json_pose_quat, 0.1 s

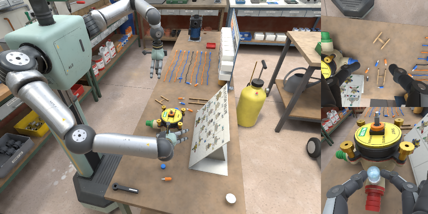R 581 -54 114, -12 86 -50, 99 14 0, 22, tips 0 -22 145, 23 101 131, 0 18 146, -23 97 134. L 455 302 284, 0 0 -100, -1 100 0, 57, tips 0 38 145, 23 -103 129, 0 -36 147, -23 -103 129. Base. Camera 725 -681 857, -21 73 -65, 97 23 -5
{"right": {"position": [0.581, -0.054, 0.114], "rotation": [0.377, -0.567, -0.656, -0.327], "gripper": 0.022, "thumb": [0.000, -0.022, 0.145], "index": [0.023, 0.101, 0.131], "middle": [0.000, 0.018, 0.146], "ring": [-0.023, 0.097, 0.134]}, "left": {"position": [0.455, 0.302, 0.284], "rotation": [0.002, -0.003, 1.000, 0.001], "gripper": 0.057, "thumb": [0.000, 0.038, 0.145], "index": [0.023, -0.103, 0.129], "middle": [0.000, -0.036, 0.147], "ring": [-0.023, -0.103, 0.129]}, "base": [0.000, 0.000, 0.000]}

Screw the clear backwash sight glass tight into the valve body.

{"right": {"position": [0.579, -0.054, 0.113], "rotation": [0.371, -0.583, -0.642, -0.331], "gripper": 0.008, "thumb": [0.000, -0.017, 0.143], "index": [0.023, 0.102, 0.131], "middle": [0.000, 0.012, 0.144], "ring": [-0.023, 0.101, 0.130]}, "left": {"ring": [-0.023, -0.102, 0.130]}}
